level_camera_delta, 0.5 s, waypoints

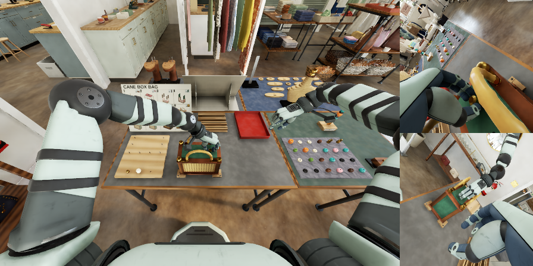R 327 430 383, -17 98 -2, -98 -17 -12, 18, tips 13 18 104, 13 61 106, 5 36 62, -8 34 56. L 46 531 338, -1 100 0, -100 -1 -2, 15, tips 14 -28 103, 19 -55 104, 5 -55 103, -9 -34 53. Base. Head 0 50. Camera 682, 0 77 64, 100 0 0

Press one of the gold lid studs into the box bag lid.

R500500500500500500501t500500500i500500500m500500500r501500500 L500495498500500500499t499500500i500501500m500500500r500500500 B500500500 E501500
